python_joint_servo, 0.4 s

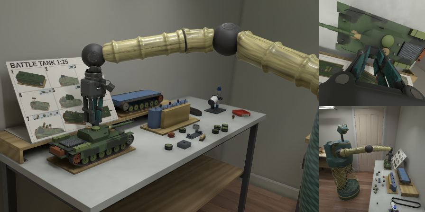R joints 106 17 63 64 -66 -78 -135, 942 -58 135, 0 0 -100, 7 100 0, 21. Torso joints 626. Camera 119 772 512, 52 -81 -26, -83 -55 7
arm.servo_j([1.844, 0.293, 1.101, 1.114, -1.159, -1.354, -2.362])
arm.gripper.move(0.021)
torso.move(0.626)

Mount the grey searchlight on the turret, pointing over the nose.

arm.servo_j([1.834, 0.289, 1.094, 1.112, -1.164, -1.342, -2.361])
arm.gripper.move(0.018)
